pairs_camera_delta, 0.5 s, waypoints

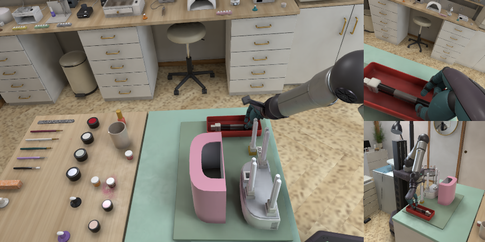R 254 7 1094, -27 66 70, 11 -70 70, 10, tips 15 29 123, 16 62 124, 6 45 65, -10 42 57, -22 41 51. Camera 1644, -10 -71 -70

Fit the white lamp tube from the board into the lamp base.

position x=-8 y=-62 z=-60 grip=+3 thumb thumb_x=+0 thumb_y=-2 thumb_z=+1 index index_x=+0 index_y=+5 index_z=+0 middle middle_x=+0 middle_y=-2 middle_z=+8 ring ring_x=+0 ring_y=-2 ring_z=+8 little little_x=+1 little_y=-2 little_z=+8
